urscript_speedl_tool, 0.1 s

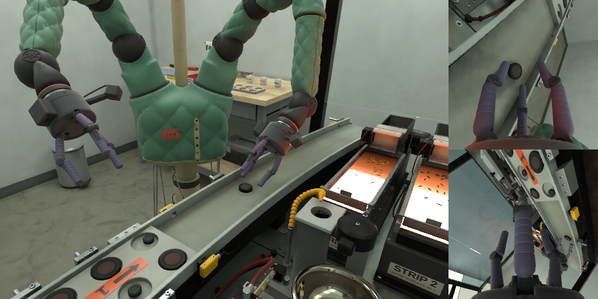R -215 235 457, 61 58 -54, -43 82 38, 75. L 68 359 650, -60 60 -53, -45 -80 -39, 56. Camera 369, 0 41 91, 100 -1 0

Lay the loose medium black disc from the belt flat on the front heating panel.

speedl(in_tool([0.000, 0.000, 0.000, 0.00, 0.00, 0.00]), a=5) # right
rq_move(67) # right
speedl(in_tool([-0.001, -0.007, 0.037, 0.00, 0.00, 0.00]), a=5) # left
rq_move(114) # left
